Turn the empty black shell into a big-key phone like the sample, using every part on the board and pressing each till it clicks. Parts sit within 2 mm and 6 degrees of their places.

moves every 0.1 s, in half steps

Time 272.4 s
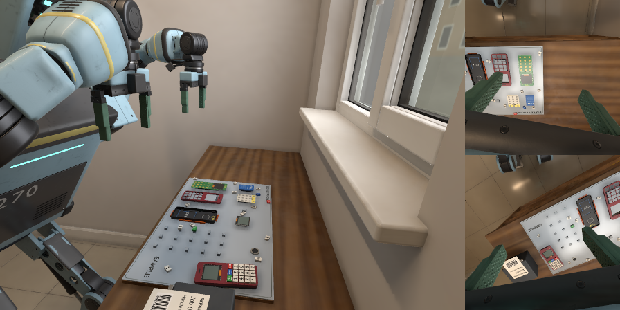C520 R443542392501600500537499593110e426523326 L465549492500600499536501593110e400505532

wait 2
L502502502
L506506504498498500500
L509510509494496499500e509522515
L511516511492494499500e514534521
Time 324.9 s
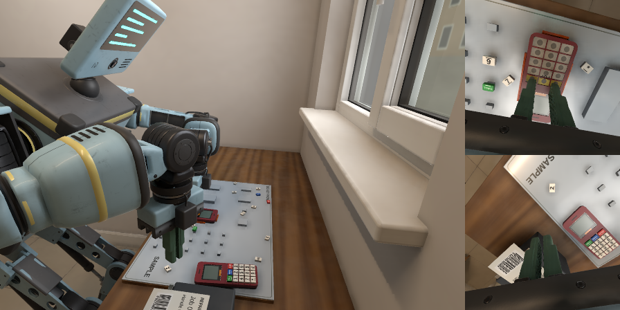C520 R475592355501600500561500579006e419545302 L474612425501600501513499599020e473566502

L504478502e502482502
L520476513500496500500e502482512
L539484529500490500496
L564492548500486500500
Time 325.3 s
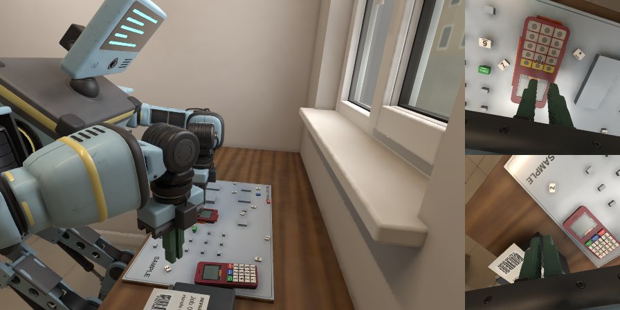C520 R475592355501600500561500579006e419545302 L480608429501600501508499600016e473562505

L586496561500482500500
L594498568500478500500
L595498570500478500500
L595498570500478500500
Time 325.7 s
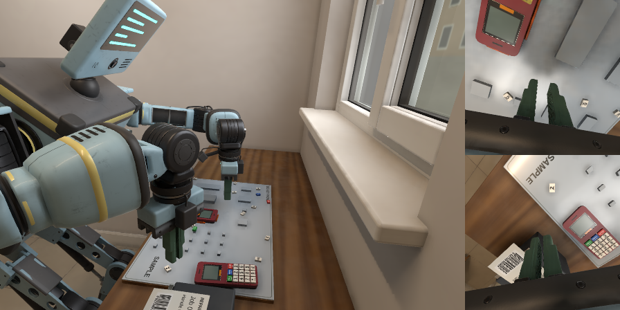C520 R475591355501600500561500579006e419545302 L500607444500600501492500600016e472562514

L595500570500478500500e497486524
L596500568500478500500
L592500565500478498500
L572500553500482498500
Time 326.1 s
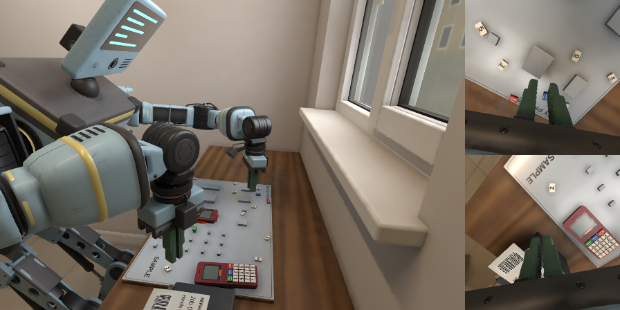C520 R475592355501600500561500579006e419545302 L520607458500600500476500597016e472560518

L551500536500488498500
L527500517
hold
hold
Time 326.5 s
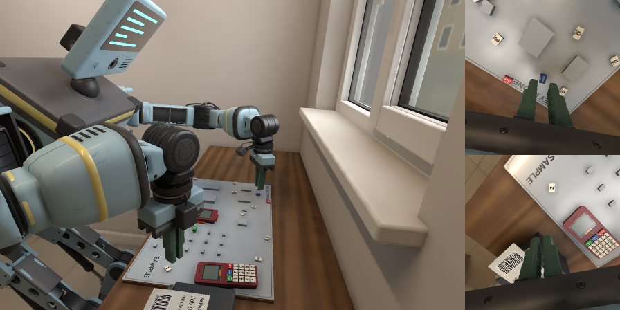C520 R475592355501600500561500579006e419545302 L525607461501600500473500596016e472559517

hold
L500516500500498500500
L500532502
L500534502
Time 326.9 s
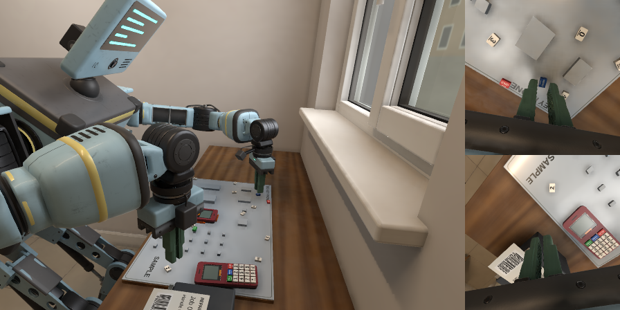C520 R475592355501600500561500579006e419545302 L525611461501600500472500596016e472561517

L500524500
L500512500
L500506500
L500502500
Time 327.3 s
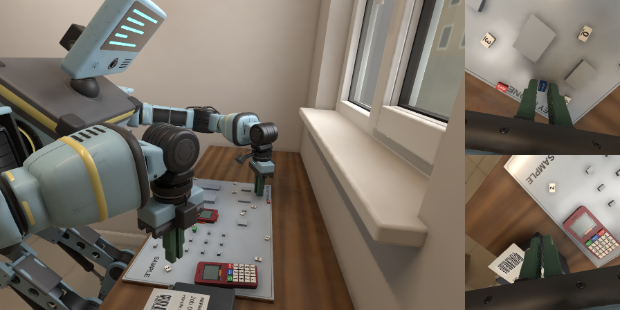C520 R475592355501600500561500579006e419545302 L525614461501600500472500596016e471563518

L500502500500500500491
hold
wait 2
L500500498500500500497
hold
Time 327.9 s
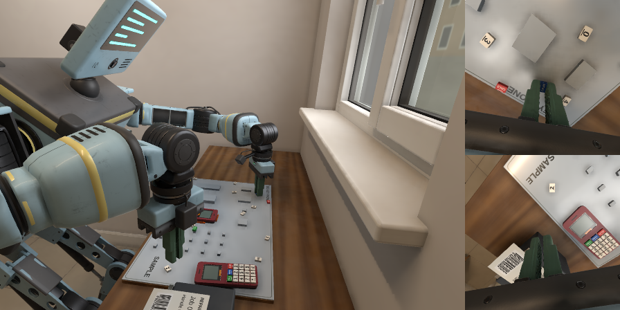C520 R475592355501600500561500579006e419545302 L525614461501600500472500596009e471563517

hold
hold
L498480502
L496464498500502500500
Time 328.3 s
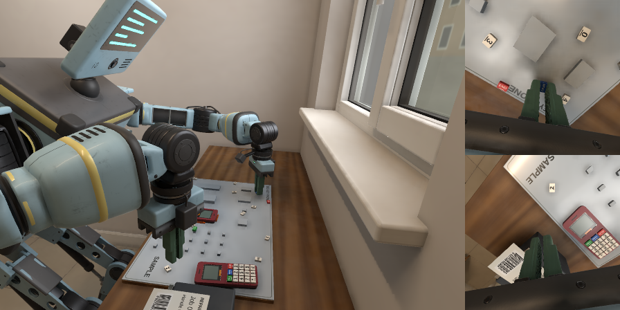C520 R475592355501600500561500579006e419545302 L525611461501600500472500596009e472562518

L480464487500520500500
L461478473500544500500e500486506
L436488454500572500500e500490504
L412494439500594502500e500498498
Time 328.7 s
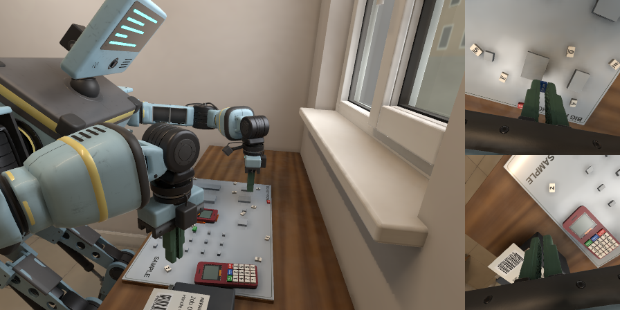C520 R475591355501600500561500579006e419545302 L514607454501600500512500599009e472559518

L400496432500606502500e502502490
L399498430500610500500e505502480
L401498430500608500500e505502472
L400496432500608500500e505500464
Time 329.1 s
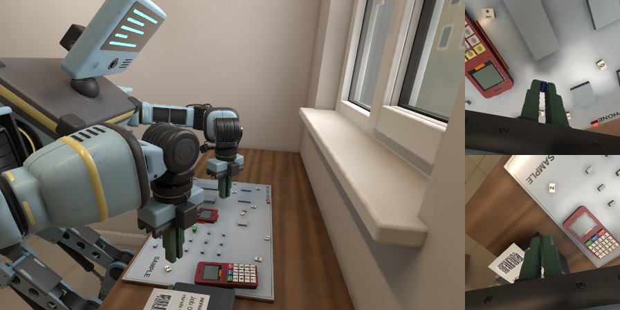C520 R475591355501600500561500579006e419545302 L493606439501600500580499560009e472560515

L399496430500608502500e508496450
L404498434500604502500
L424498447500584500500
L447498464500558500500
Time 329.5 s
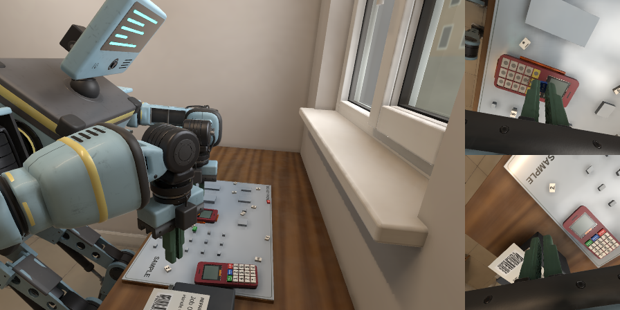C520 R475591355501600500561500579006e419546302 L474606427501600500600499496009e474560505

L473500481500530500500
L490500494500510502500
hold
hold
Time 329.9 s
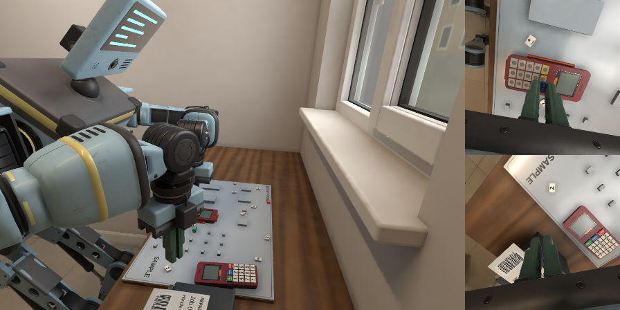C520 R475591355501600500561500579006e419546302 L472606425500600500599500487009e474560502

L502514498
L502528498
L500528500
L500520500
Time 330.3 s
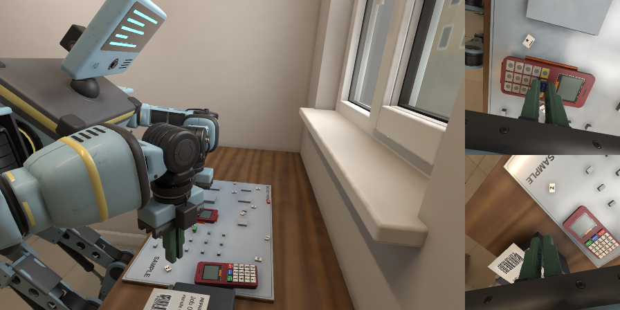C520 R475592355501600500561500579006e419546302 L472611425500600500599500487009e474562502

L500510500
L500504500500500498505
L500502500
hold
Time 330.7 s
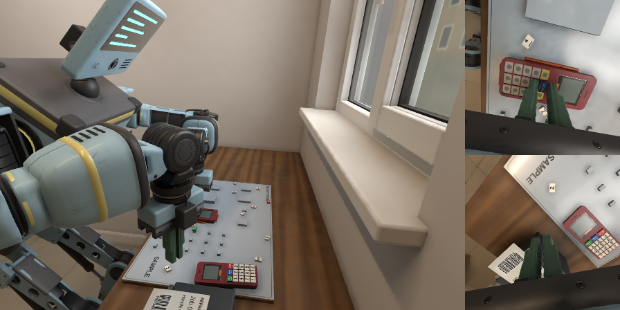C520 R475592355501600500561500579006e419546302 L472612425501600500599499487014e473563502

hold
L500498500
L500494500
L500490500
L500492500
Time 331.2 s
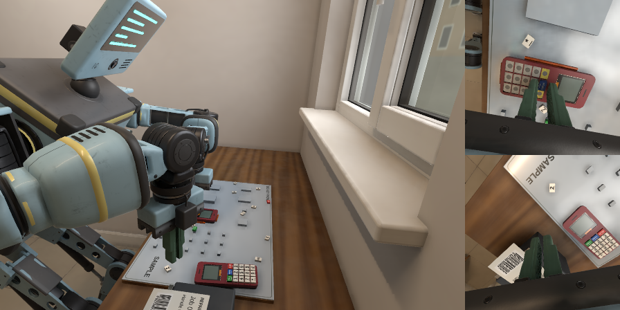C520 R475592355501600500561500579006e419546302 L472610425501600500599499487014e473562502

hold
hold
hold
L500500500500500502492
hold
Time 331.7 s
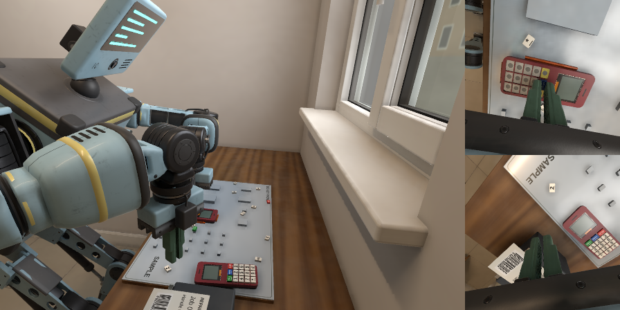C520 R475592355501600500561500579006e419546302 L472610425500600500599500487003e474562502

hold
hold
L500502500
L500506500
L500508500
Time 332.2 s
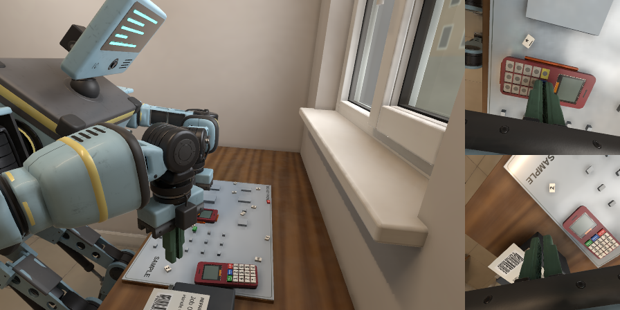C520 R475592355501600500561500579006e419546302 L472611425500600500599500487003e473563502

L500508500
L500506500
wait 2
L500492500
L504478502500502500500
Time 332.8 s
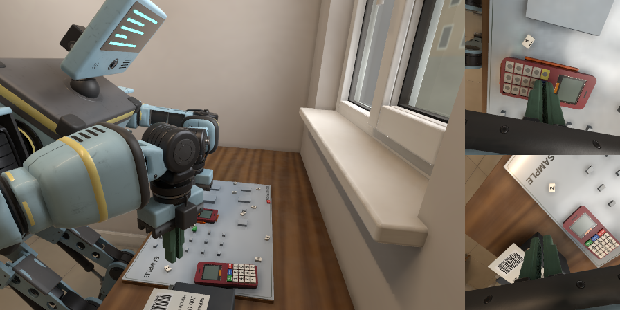C520 R475592355501600500561500579006e419546302 L472611425500600500599500487003e473563502

L522474509500514498500
L545484518500530500518e499482518
L575494531500552500500e499484526
L599498540500566500500e499488528
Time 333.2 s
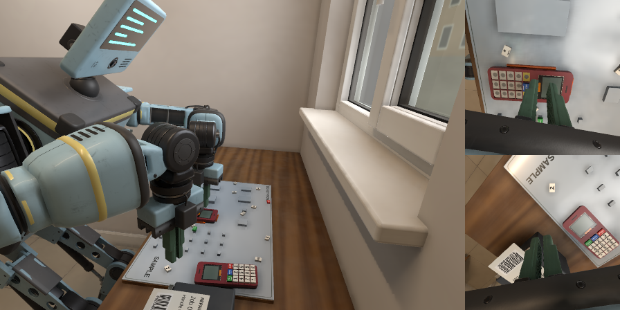C520 R475591355501600500561499579006e419545302 L481607429501600500594500466021e473559505

L604500542500572500500e499492522
L606500542498574500500e499492516
L602502542498574500500
L604502544500574498500
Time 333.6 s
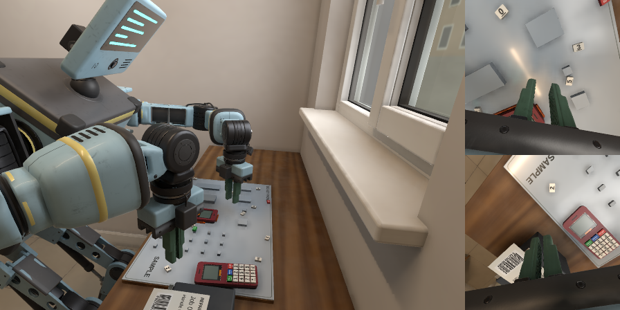C520 R475592355501600500561500579006e419546302 L501607437500600500568500427021e473558509

L601500542500572498500
L601500540500572498500
L593500536500566498500
L575500529500554498500
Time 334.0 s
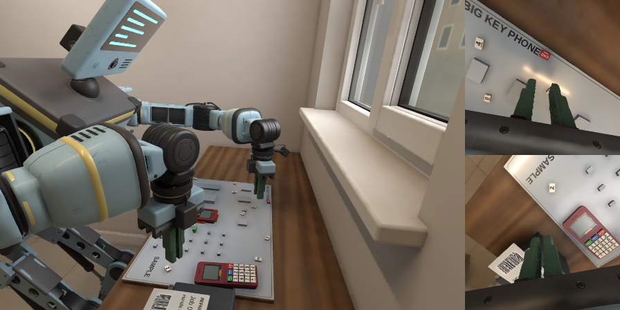C520 R475591355501600500561500579006e419546302 L525607447500600500517500401021e474557504

L551500520500538498500
L526500509500520498500
L508500500
hold
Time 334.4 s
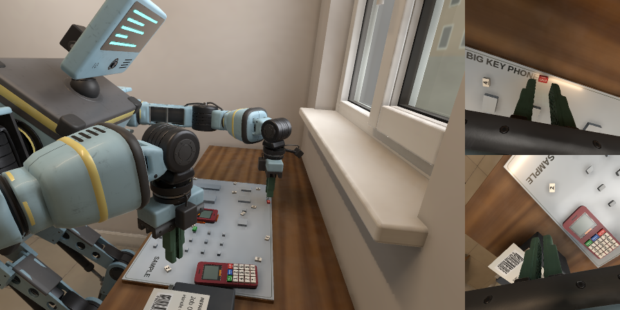C520 R475591355501600500561500579006e419546302 L533607449500600501499501400021e474556500

hold
hold
L500518500
L500534500
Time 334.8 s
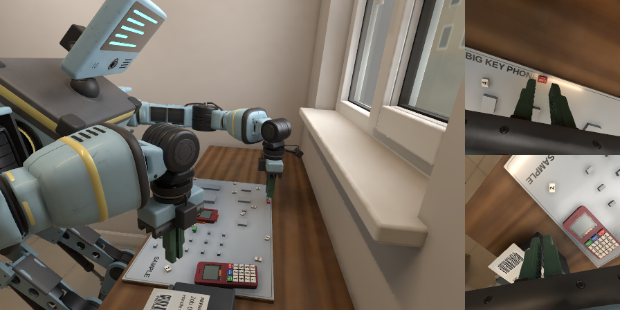C520 R475591355501600500561500579006e419546302 L533608449501600500499501400021e474557500

L500536500e500512498
L500524500
L500512500
L498506500
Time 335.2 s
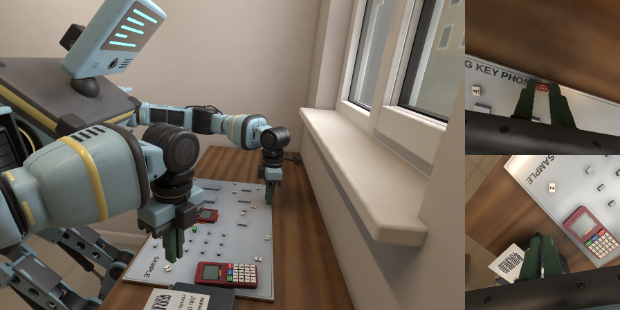C520 R475592355501600500561500579006e419545302 L533614449501600501499501400021e474559500

hold
hold
hold
L500500500500500500489
hold
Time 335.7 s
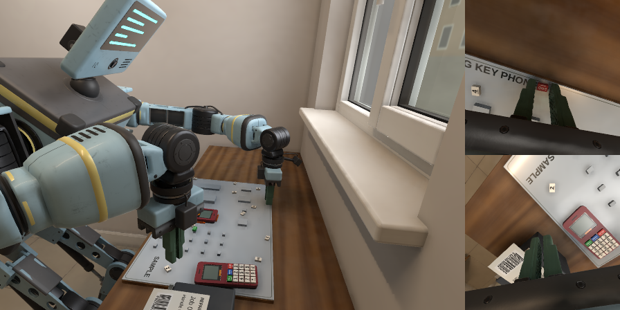C520 R475592355501600500561500579006e419545302 L532614449501600501499501400018e474559500

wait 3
L500500500500500500495
hold
hold
L500482500
L498464500500498500500
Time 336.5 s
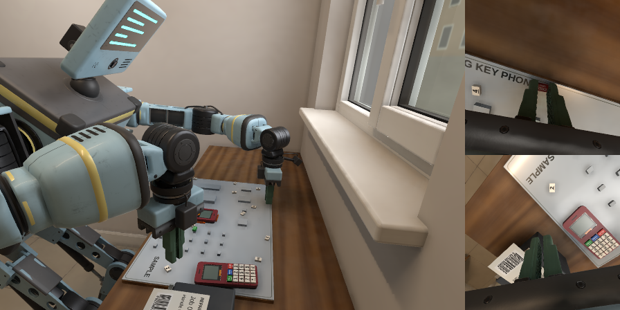C520 R475592355501600500561500579006e419545302 L532613449501600501499501400014e474558500

L488464494500482500500
L472478487500460502500
L457488480500438502500
L447494476500422502500e499498524
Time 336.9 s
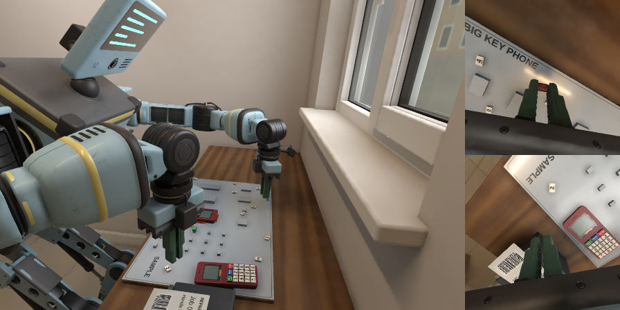C520 R475592355501600500561500579006e419545302 L528607447500600500519500402014e474557503

L441498472500414502500
L439498472500412500500
L439500470502412502500
L439498472502410502500e498506506
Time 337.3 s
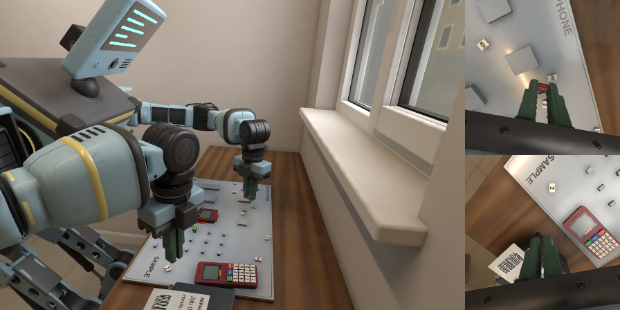C520 R475591355501600500561500579006e419546302 L514607440500600500579500438014e474558506

L437498472500410502500e500502504
L439498472500410500500e500502502
L439500470500410502500e500506496
L437498470500408502500e500506492
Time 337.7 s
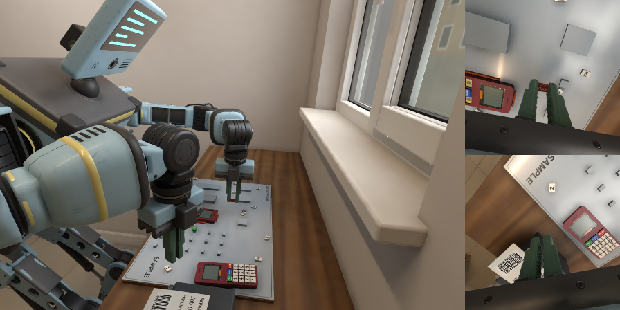C520 R475592355501600500561500579006e419546302 L500606434500600500600500500014e473558507

L437498472500410502500
L437498472500408500500
L437498470502408500500
L437498470502408500500e501504478
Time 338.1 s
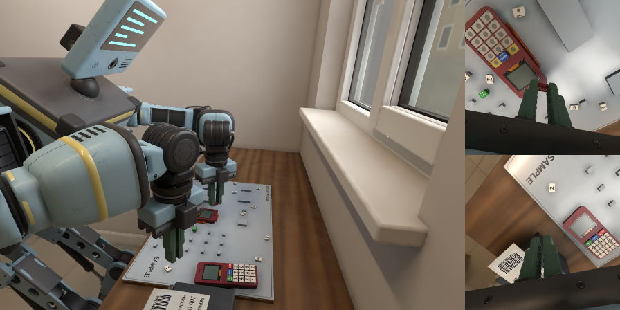C520 R475591355501600500561500579006e419545302 L487606428501600500578499562014e473560504

L435500470500406502500e501502476
L437498472500408502500
L449498476500424500500
L465500483500446500500
